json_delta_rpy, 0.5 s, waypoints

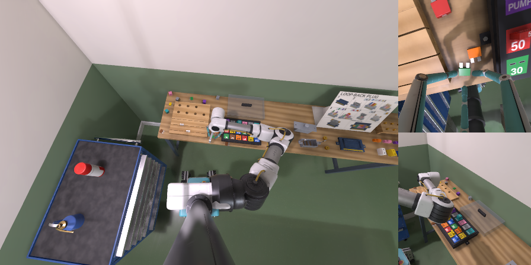R 406 -107 8, -17 6 -98, -79 -61 9, 43, tips 0 -27 199, 24 14 199, -24 14 200. Base. Camera 35 -8 1093, 36 0 -93, -1 -100 0

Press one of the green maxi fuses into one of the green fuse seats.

{"arm": {"position": {"x": -0.1, "y": 0.0, "z": -2.0}, "grip": 0.18, "thumb": {"thumb_x": 0.0, "thumb_y": 5.7, "thumb_z": 0.0}, "index": {"index_x": -4.0, "index_y": -2.7, "index_z": -0.1}, "middle": {"middle_x": 6.0, "middle_y": -3.6, "middle_z": -0.2}}, "base": {"forward": -0.1, "left": 0.0, "turn_left": 0.0}}
